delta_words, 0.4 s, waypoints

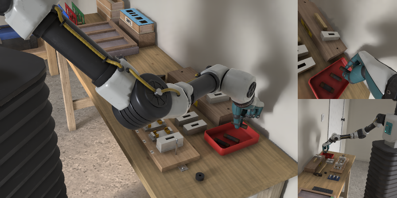R 294 641 839, 0 100 0, 61 -1 79, 2, tips 15 34 124, 16 57 125, 6 45 62, -10 42 56, -22 42 51. Base. Camera 1504, 1 55 83, 100 -1 0

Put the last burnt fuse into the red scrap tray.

R left 1 down 14 near 2 close 2t501513496i502487495m500500500r500500501l500500500
